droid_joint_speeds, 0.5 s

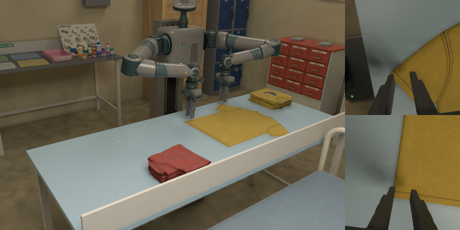R joints 87 52 -99 129 81 -83 -14, 466 -243 47, 0 -1 -100, 100 2 0, 30. L joints 90 30 -106 140 -102 80 22, 371 110 46, 0 1 -100, 100 1 0, 30. Torso joints 665. Base. Camera 1806 -1352 779, -74 55 -39, 58 81 3

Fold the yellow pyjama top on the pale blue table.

[-0.05, 0.00, -0.02, -0.02, -0.06, 0.03, -0.01, 0.76, -0.06, 0.00, -0.03, -0.02, -0.07, -0.01, 0.00, 0.76, 0.000, 0.000, 0.000, 0.000]
